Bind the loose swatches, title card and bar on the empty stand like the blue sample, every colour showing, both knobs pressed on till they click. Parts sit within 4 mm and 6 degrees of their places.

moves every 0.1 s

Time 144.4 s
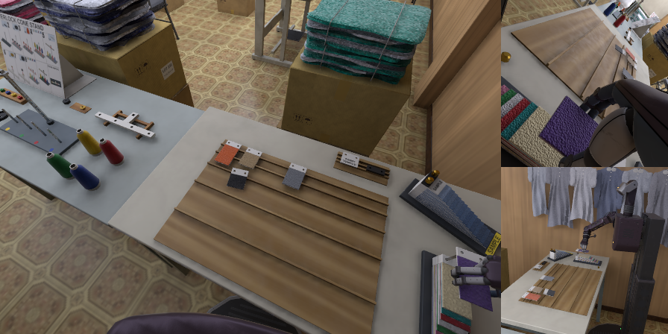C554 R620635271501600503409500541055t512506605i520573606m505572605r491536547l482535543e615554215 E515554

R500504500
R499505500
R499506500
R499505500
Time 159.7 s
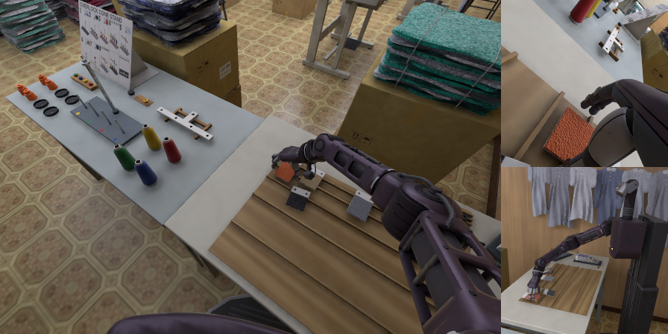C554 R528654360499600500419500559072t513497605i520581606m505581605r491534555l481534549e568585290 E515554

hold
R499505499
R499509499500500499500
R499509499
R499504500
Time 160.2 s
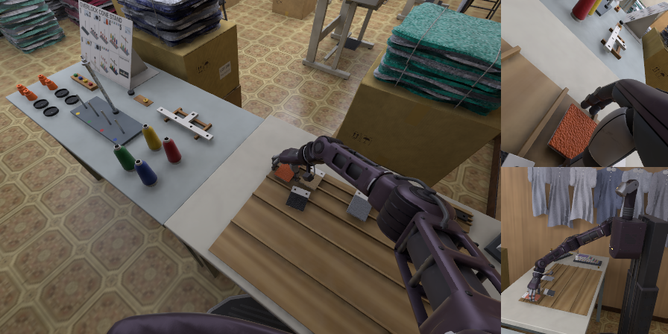C554 R528657360500600500419500559072t513497605i520581606m505581605r491534555l481534549e566587290 E515554

hold
hold
R499501499t500505500i500496500m500494501l501499501
Rt500511500i500490500
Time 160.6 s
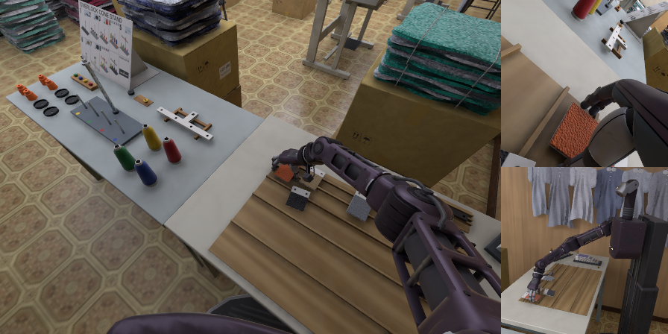C554 R528657360500600500419500559066t513500605i520578606m505579605r491534555l482533550e565587290 E515554

hold
Rt500503500i500497500m500495500
Rt500498500i500503500m500495500
Rt500499500i500501500m500500499
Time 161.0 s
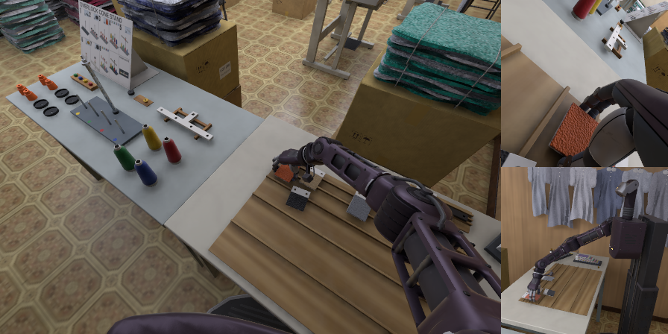C554 R528657360500600500419500559058t513504605i520575606m505573606r491534556l482533550e565587290 E515554

Rt500506500i500498500m500500499r500500499
Rt500511500i499495500m500497500r500500497l500500498
Rm500496500l501500498
Ri499495500m500495500
Ri500495500r500500498l501500498
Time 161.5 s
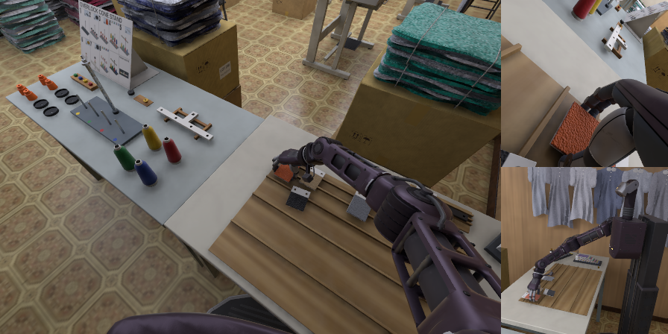C554 R528657360500600500419500559055t513507605i520573606m505574605r492534553l483533548e565587290 E515554

R499494500r500500498
R500485499r500500498l500500498
R504472495e525481499
R509461489r500500498l500500498e537474495
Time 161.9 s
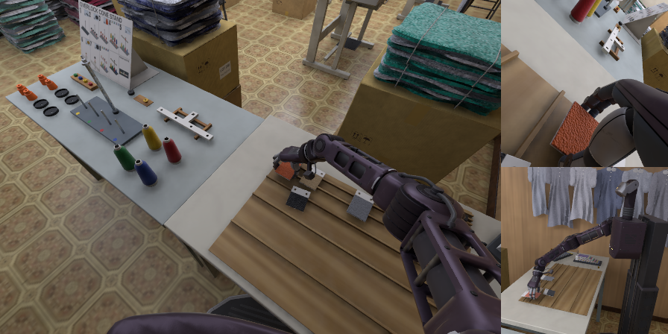C554 R529652359500600500419500559054t513507605i520573606m505574605r492533551l482533546e570584290 E515554

R516457481500499500500e544472489
R522459475e545474482
R527464470499498501500r500501498l500501499e544477476
R530469467499497501500
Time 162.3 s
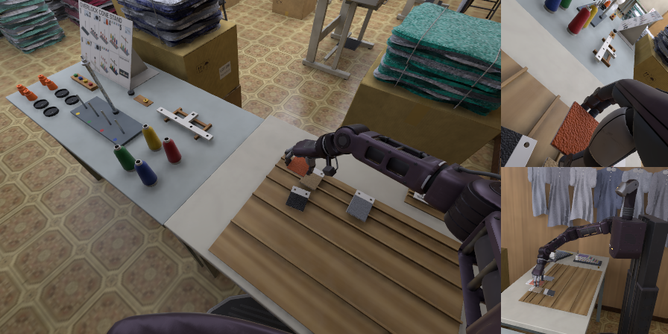C554 R537636351500600501418500558054t513507605i520573606m505574605r492534549l482533544e588573283 E515554

R533475464499497500500
R535480462
R535485462499498500500r500501499l500501499
R535489462499497500500
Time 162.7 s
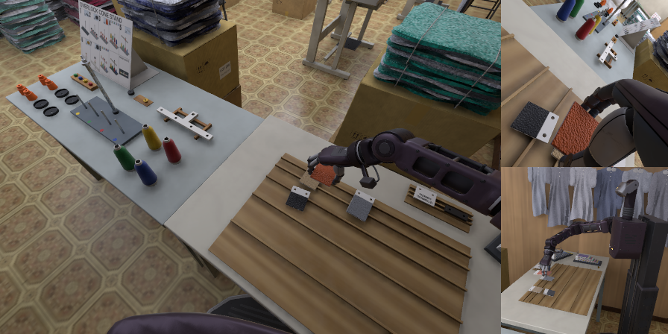C554 R551628337500600500417500555054t513507605i520573606m505574605r492534548l482534544e602568269 E515554

R531495467500497500500
R523502475
R513505485
R505503493499499500500
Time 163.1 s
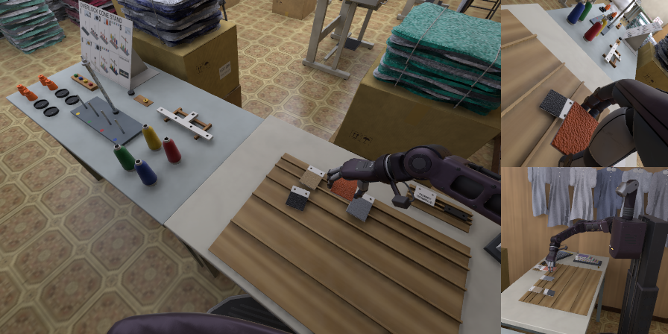C554 R561628327500600501415500553054t513507605i520573606m505574605r492535547l482535543e608567258 E515554

hold
hold
hold
B499497498
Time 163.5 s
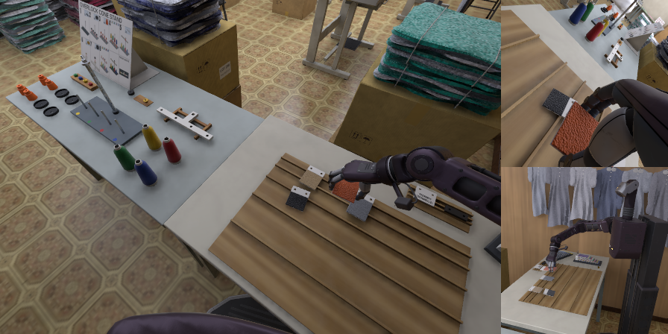C554 R561628326500600500415500552054t513507605i520573606m505574605r492535547l482535543e609567258 E515554

B496488493
B493475485
B489463477
B486455472
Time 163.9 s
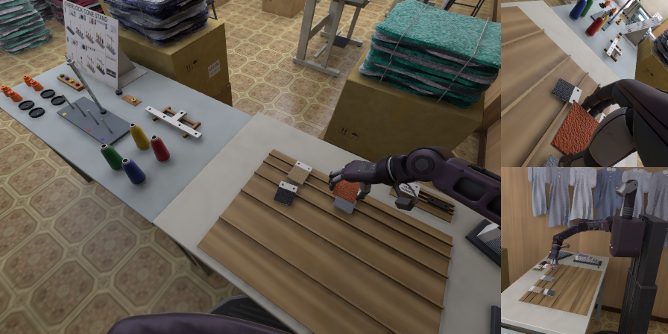C554 R562628325500600500415501552054t513507605i520573606m505574605r492535547l482535543e610567257 E515554

B484451470
B484450469
B485453471
B487460475
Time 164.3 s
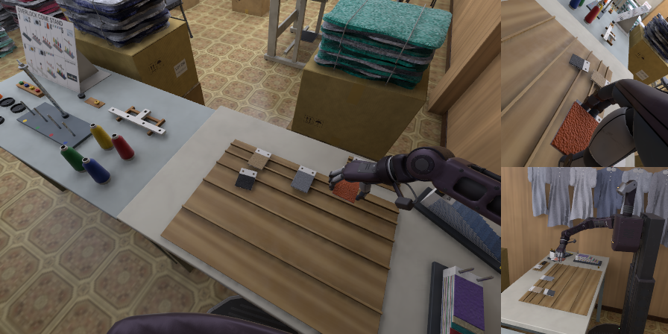C554 R561628326500600500415500552054t513507605i520573606m505574605r492535547l482535543e608567258 E515554

B490470481
B495483489
hold
hold
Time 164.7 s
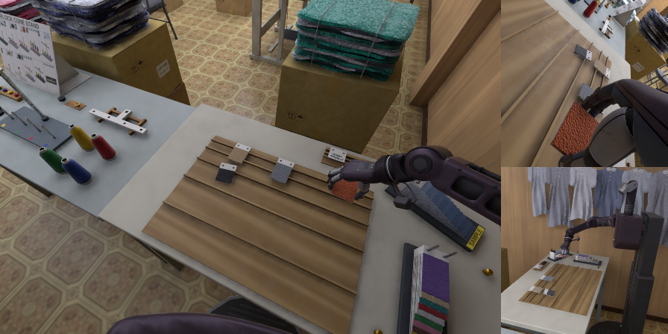C553 R560628326500600500415500552054t513507605i520573606m505574605r492535547l482535543e607567259 E515554

hold
R501500499
hold
hold
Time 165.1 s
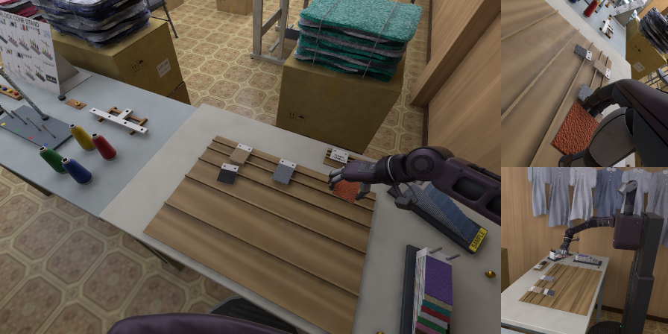C554 R561628326500600500415500552054t513507605i520573606m505574605r492535547l482535543e608567258 E515554

hold
hold
R504494494
R511490487
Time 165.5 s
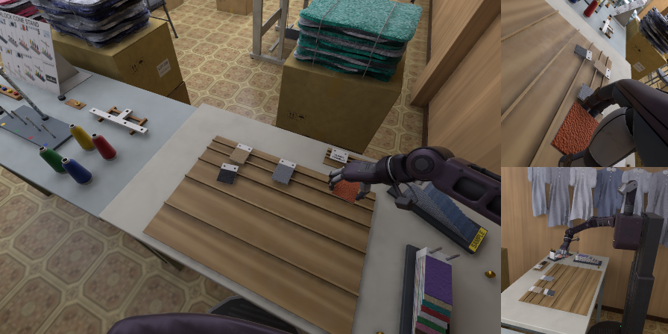C554 R562628325500600500415500552054t513507605i520573606m505574605r492535547l482535543e609566257 E515554

R522489474501499499500
R531493464501498498500
R538497456501497498500
R540500454501497499500
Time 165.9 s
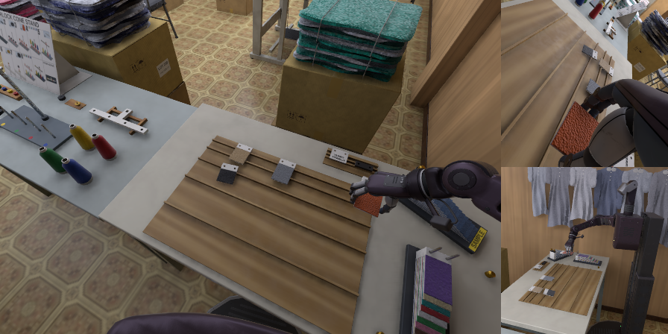C554 R574625313502600501414501551054t513507605i520573606m505574605r492535547l482535543e614563243 E515554

R540501454501498499500
R540503455501498498500
R540505455501498498500
R540507455501498498500
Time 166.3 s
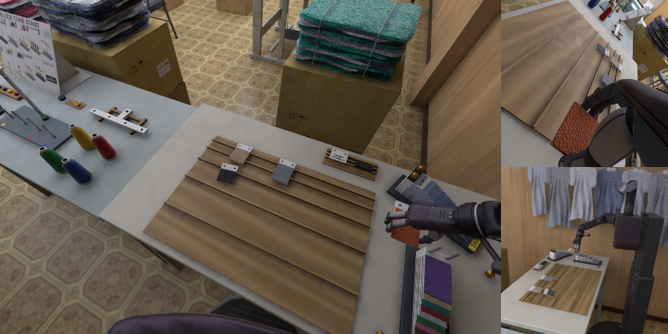C554 R590626295504600504412501548054t513507605i520573606m505574605r492535547l482535543e616557224 E515554

R540511456501498498500
R537514458501497498500
R529517468
R519517478
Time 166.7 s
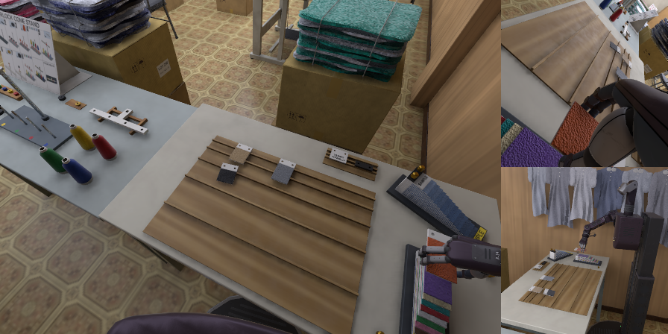C553 R605631279505600506411502546054t513507605i520573606m505574605r492535547l482535543e615552214 E515554

R509512490
hold
hold
hold
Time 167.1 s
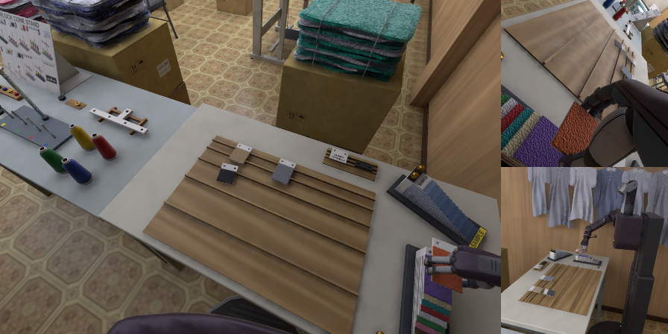C554 R607634276506600505411503545054t513507605i520573606m505574605r492535547l482535543e615552213 E515554

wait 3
R499500501
hold
R499500501
hold
hold
R501499499t501508500m500495499r499501499
R504499498
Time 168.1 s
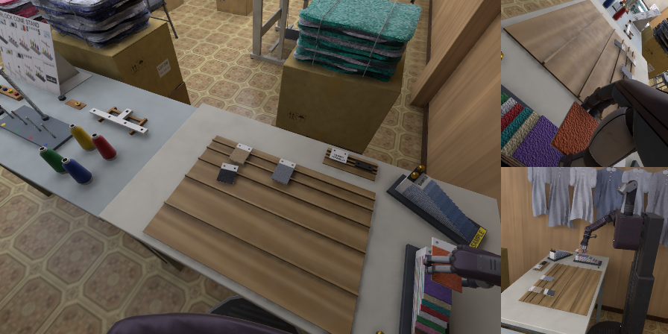C554 R607634277506600505411503545054t513507605i520573606m505573605r492535547l482535543e615552213 E515554

R506500496
R506501496
R504502497
R503503499
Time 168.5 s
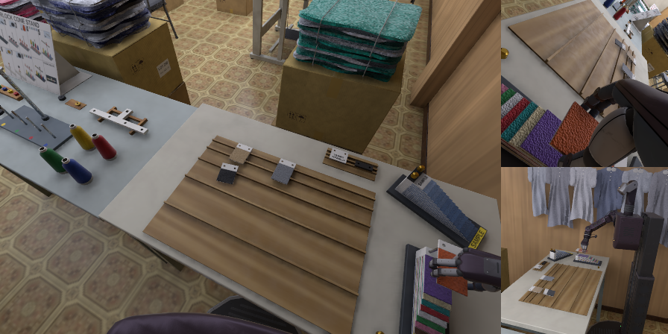C554 R610635275506600505411503545054t513506605i520573606m505573605r491536547l482535543e615552213 E515554

R501504500
R499505500
R499505500
R499505501
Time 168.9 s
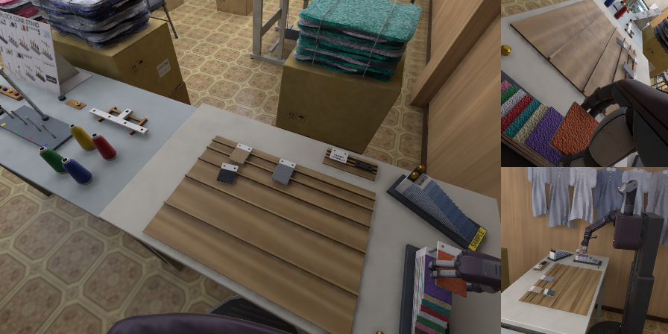C554 R610637275506600505411503545054t513506605i520573606m505573605r491536547l482535543e615553214 E515554

R499503501
hold
R499500500
hold
hold
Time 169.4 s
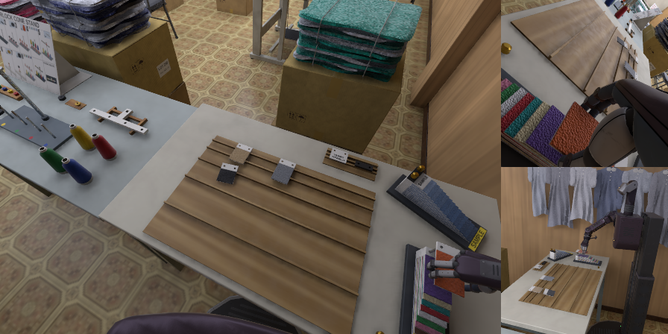C554 R610638275506600505411503545054t513506605i520573606m505573605r491536547l482535543e615554214 E515554

R499494500
R499490500
R499491500t499509500
hold
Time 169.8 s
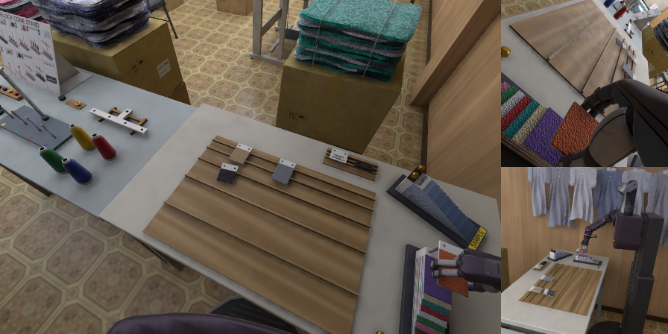C554 R610635275506600505411503545054t513506605i520573606m505573605r491536547l482535543e615552213 E515554

hold
hold
R499498501499499500500
R499498501497499501500
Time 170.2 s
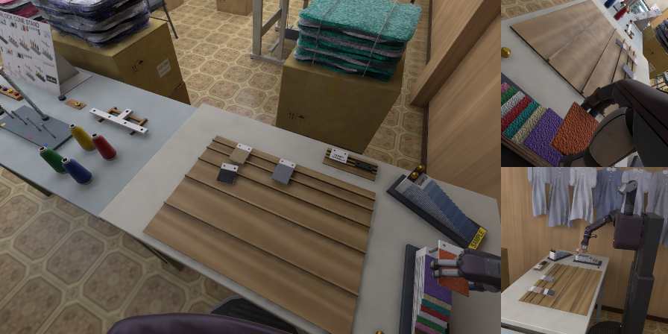C554 R610635275506600504411503545054t512506605i520573606m505573605r491536547l482535543e615552213 E515554

hold
R499501501
R499504501499500500500
R499506501
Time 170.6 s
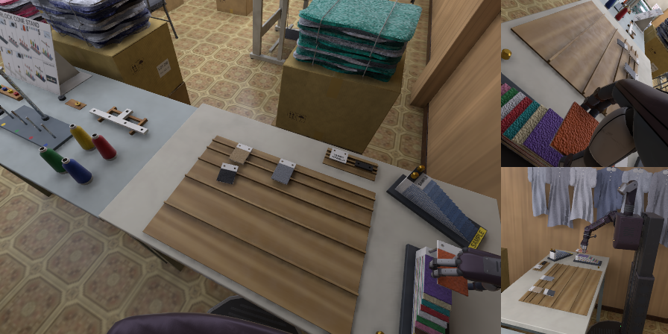C554 R610636275505600502410503544054t512506605i520573606m505573605r491536547l482535543e615553214 E515554

R499506500
R499506500
hold
hold
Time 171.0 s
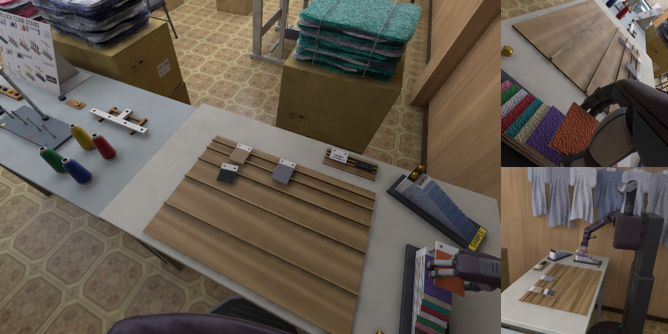C554 R610638275505600502410503544054t512506605i520573606m505573605r491536547l482535543e615554215 E515554

hold
R499494500
R499490500
R499491500
hold
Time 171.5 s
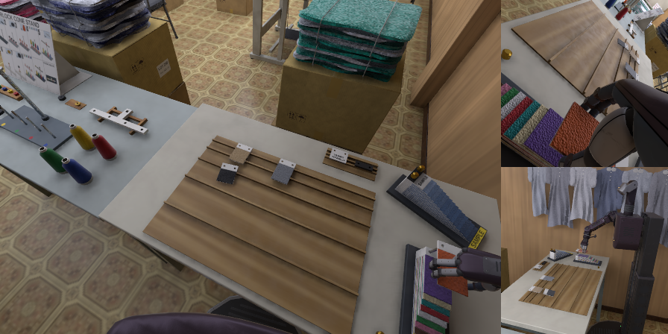C554 R610635275505600502410503544054t512506605i520573606m505573605r491536547l482535543e615553214 E515554

hold
hold
R499499501t501509499
R499498501499501500500
R499499501498501500500
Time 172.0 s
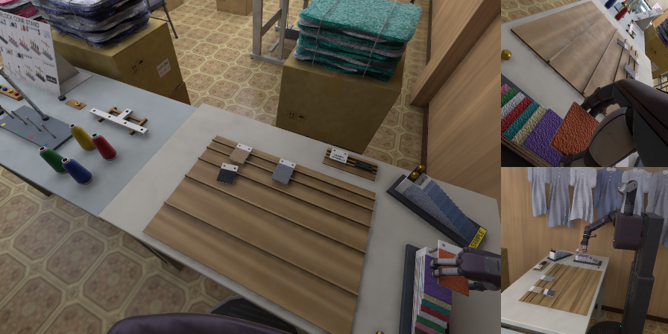C554 R610635275505600501411504545054t513506605i520573606m505573605r491536547l482535543e615553214 E515554

R499501500
R499504500
R499505500
R499506500
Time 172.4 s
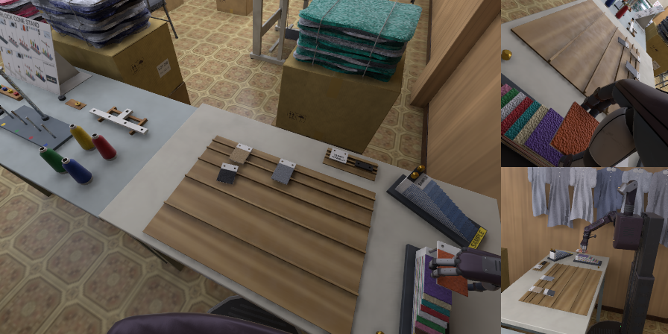C554 R610636275505600500411504545054t513506604i520573606m505573605r491536547l482535543e615554215 E515554

R499506500
hold
hold
hold
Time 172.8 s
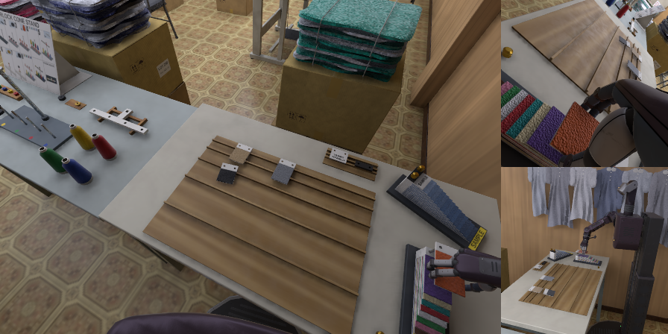C554 R610638275504600500411504545054t513506604i520573606m505573605r491536547l482535543e615555216 E515554

R499503501t500510500
R499507501t500514499i500494500m500493499
R499513501t500515499i500493500
R499517501t501516499i500492500m499492499
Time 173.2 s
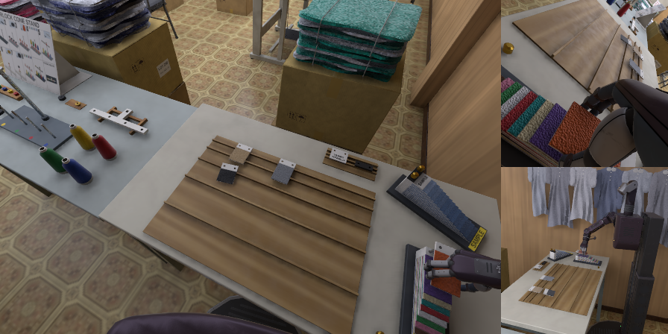C554 R610641275504600500411504545052t513507605i520573606m505571605r491536547l482535543e616556217 E515554

R499517500i500491499
R498513500t501516498
R498508499t502513499i500493500m501500500
Rt502508499i500496500m501502501
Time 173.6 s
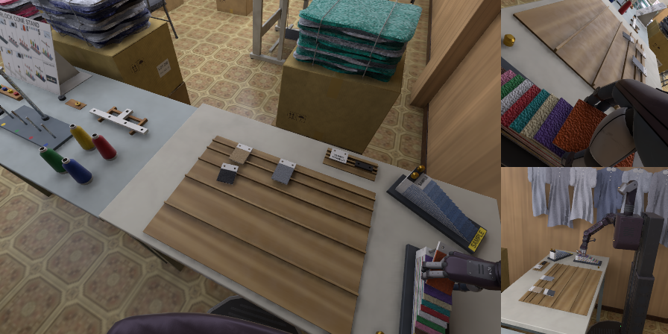C554 R611645276504600501411504546045t512511604i520571605m504565603r491536547l482535543e616558219 E515554

Rt502504500i500498501m501504502
Rt501497500i499501500m501507502r500500502l501499501
Rr500499504l501499503
R498502499t500499500i500499500m500503501r500500501l500500501
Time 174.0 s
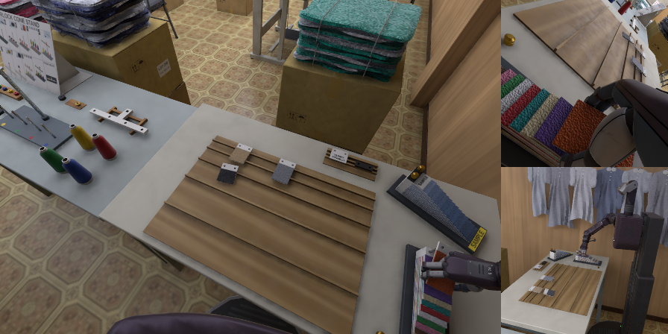C554 R611645276504600501411503546049t512508604i520573605m505566603r491535549l482534545e616558219 E515554

R498501499t500502500m500499500r500500499l500500499
R498500499t499500500i501501500m500502500r500501497l500500499
Rt500497500i500504500m500504501l500500499
R500498500501500500500t500490500i500511500m500514502r500499501l500500501
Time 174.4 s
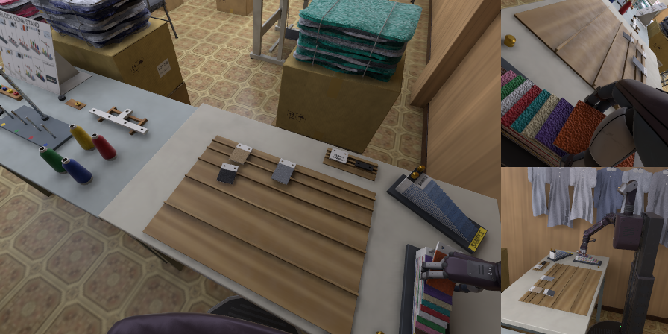C554 R610645275504600500411504545052t512506604i520575605m504566603r491536547l481534543e616558219 E515554

R501495503503500499500t501490500m501518502r500499504l500499503
R502492506505499499500i500504500m501519501r500499503
R502490507506499499500m501507501r500499505l501498503
R503489507507500499500m500499501l501499503
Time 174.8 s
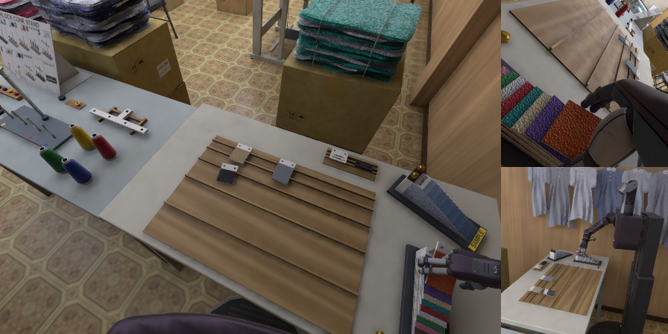C554 R611642278505600507411501545073t513498604i520581605m505585605r491534552l482533547e616557218 E515554

R503489507507500498500r500499504
R502490507507500498500m500497500r500500502
R502490507507500498500r500500502l500500501
R503490507507500499500
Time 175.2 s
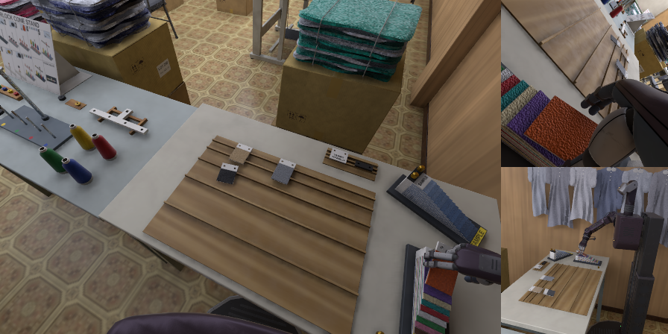C554 R613638281508598517411499545072t513497604i520581606m505581605r491534555l482532549e615555216 E515554

R503491506506500499500l500500501
R501493505504500499500
R500496503
R499499502501500500500
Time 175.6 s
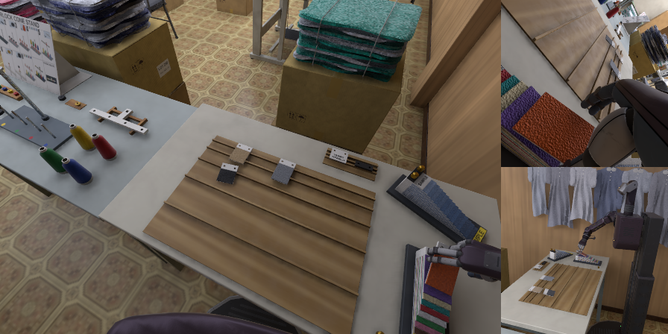C554 R614636282508597522411498545072t513497604i520581606m505581605r491534556l482532550e615554215 E515554

hold
R499500500
hold
Rt500499500i499501500m500501500r500500501
Rt500497500i499504500m499503500r500498510l501499503
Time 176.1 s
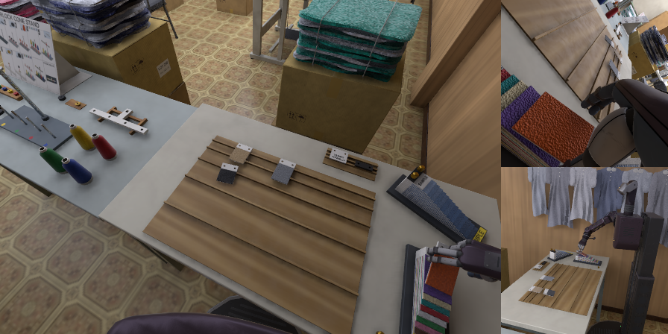C554 R614636282508597522411497545073t513497604i520582605m505581605r491533556l482532550e615554215 E515554

Rt500494499i498506499m499506500r499507531l501501522
Rt500494499i498506499m498507500r496537545l498520539
Rt500495499m499506500r498557534l493550533
Rr499543516l493553514
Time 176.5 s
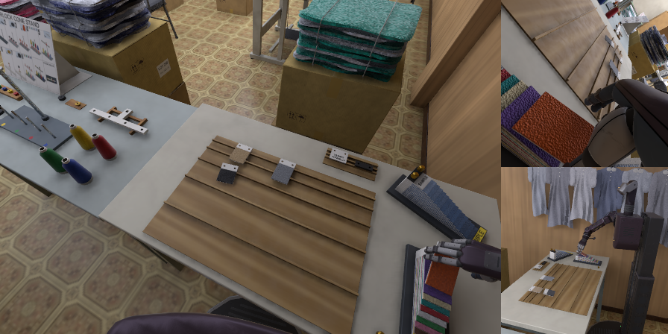C554 R614636282508597522411497545081t512490603i518589604m504589605r489574604l478563592e615554215 E515554

Rr501521501l497533499
Rr501509498l500512496
Rt500508501i500495501m500495500r500499499l501499500
R499503501r500498499l500498501
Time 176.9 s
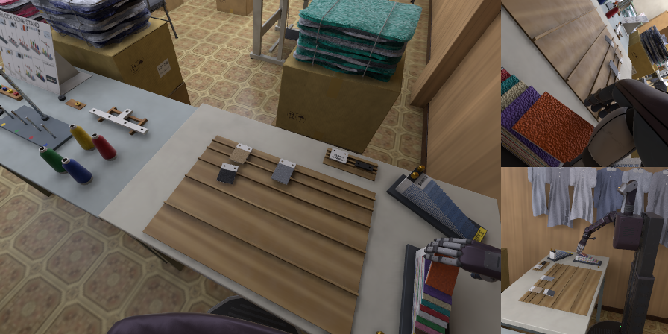C554 R614636282508597522411497545081t513493604i518586605m504587605r490585602l477583588e615554215 E515554

R500506502501499499500i500494501r500496500l500500501
R500509503m500495500r500498500l500500501
R500508502501499499500t500505501m500499500
R499505501t500500501i500499500m500497500
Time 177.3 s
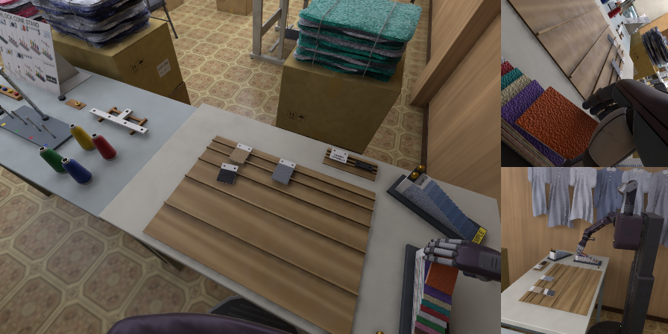C554 R614639283509597523410498544071t513499605i518582606m504583605r490582602l477582589e615556216 E515554

hold
Rt500498500
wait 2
Rt500509500i500489500m500489500r500489500l500493503
Rt500510500
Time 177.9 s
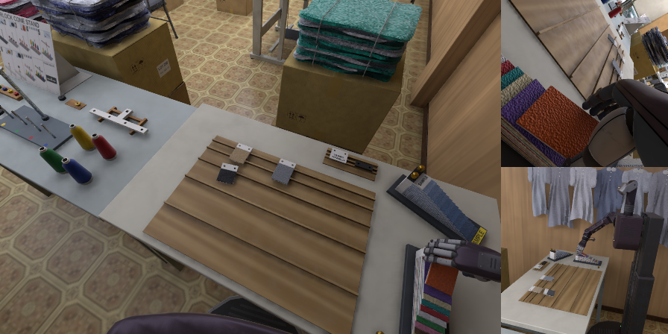C554 R614640283509597523410498544068t513499605i518579606m504579605r490580602l477581589e615556217 E515554

Rm500495500r500496500l500492502
Rt500496500i500502500m500497500r500497500
Rt500501500i500501500m500499500r500495500l500495500
Rt500507500i500497500m500497500
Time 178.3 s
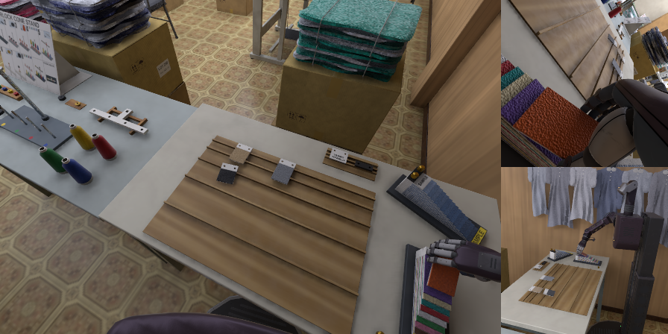C554 R614640283509597523410498544058t512502605i518574606m504572606r490572602l477572592e615556217 E515554

Rt501512500i500494500r500499500
Rm500497499r500498500
Rt500511499i500495499m500496499l500498500
hold
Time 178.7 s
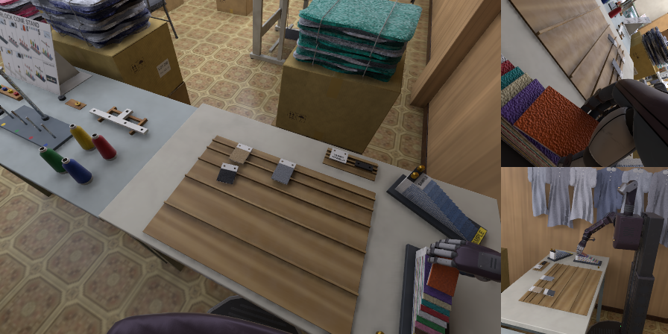C554 R614640283509597524410498544054t513505605i518572606m504572605r489572603l477570592e615556217 E515554

Ri500494500m500495500l500499500
hold
Rt500511500l500499500
hold
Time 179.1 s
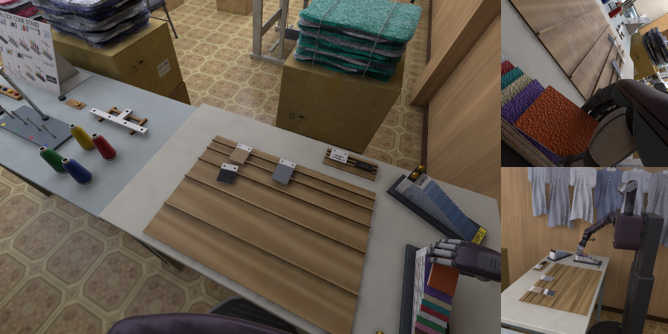C554 R614640283509597524410498544054t513505604i518571606m504571606r489572603l477569592e616556217 E515554

hold
R499498501495500501500
R499497501490500502500
R500496501488500502500t500513499i500493499m500495499
